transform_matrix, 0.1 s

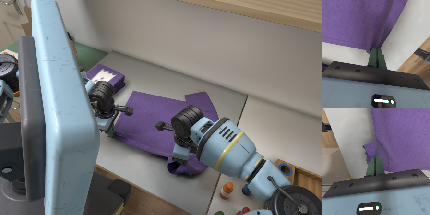R 433 -223 62, -1 0 -100, 99 13 -1, 2. L 448 71 33, 0 0 -100, -99 -12 1, 2. Base. Camera 55 -296 743, 62 25 -74, 39 -92 2
right matrix: -0.128 0.992 -0.008 0.433 0.992 0.128 0.003 -0.223 0.004 -0.008 -1.000 0.062; gripper: 0.002
left matrix: 0.121 -0.993 -0.005 0.448 -0.993 -0.121 -0.002 0.071 0.002 0.005 -1.000 0.033; gripper: 0.002
base: 0.000 0.000 0.000

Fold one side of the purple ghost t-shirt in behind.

right matrix: -0.128 0.992 -0.008 0.450 0.992 0.128 0.002 -0.221 0.003 -0.007 -1.000 0.078; gripper: 0.000
left matrix: 0.121 -0.993 -0.004 0.454 -0.993 -0.121 -0.003 0.072 0.002 0.005 -1.000 0.039; gripper: 0.000
